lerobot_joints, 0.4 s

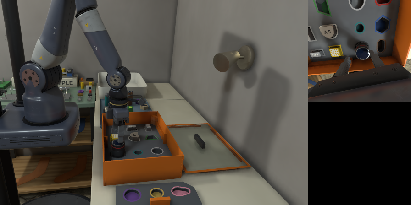R joints 24 30 120 0 30 -34, 330 -120 108, 0 0 -100, 18 -98 0, 60. Torso joints 503. Base. Camera 269 -869 533, 23 90 -36, 97 -22 7
{"j1.pos": 23.8, "j2.pos": 30.1, "j3.pos": 120.4, "j4.pos": -0.1, "j5.pos": 29.6, "j6.pos": -34.2, "grip.pos": 55, "t1.pos": 503.0, "forward.pos": 0.0, "left.pos": 0.0, "turn_left.pos": 0.0}

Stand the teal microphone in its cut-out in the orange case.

{"j1.pos": 7.1, "j2.pos": 25.3, "j3.pos": 124.4, "j4.pos": 0.0, "j5.pos": 30.6, "j6.pos": -17.5, "grip.pos": 39, "t1.pos": 503.0, "forward.pos": 0.0, "left.pos": 0.0, "turn_left.pos": 0.0}
